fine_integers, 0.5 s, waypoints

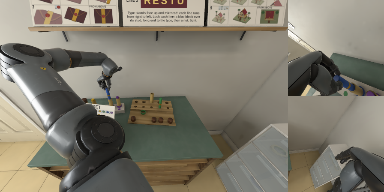R 543 -205 431, 0 0 -100, 100 0 0, 96, tips 17 -13 122, 29 106 123, 6 107 125, -18 107 121. L 265 742 235, -1 0 -100, 39 -92 0, 13, tips 17 -31 123, 25 -61 125, 6 -61 125, -14 -43 56. Base. Head 52 37. Camera 103 68 635, 49 63 -60, 79 -62 0
54281,-20535,43091,-22227,-22196,-9,9600,1683,-1271,12193,2906,10596,12350,560,10699,12461,-1797,10679,12108,26474,74163,23456,-30740,-6316,109,1305,1699,-3136,12319,2478,-6114,12462,560,-6069,12461,-1355,-4275,5628,0,0,0,9076,6475

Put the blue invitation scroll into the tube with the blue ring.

54332,-20494,43076,-22227,-22197,-2,9600,1682,-1267,12195,2905,10593,12351,560,10697,12462,-1797,10676,12109,26458,74202,16130,-30741,-6312,107,48,1749,-4136,12069,2428,-5564,12312,560,-5518,12262,-1343,-4264,5641,6,6,-3,9071,6474
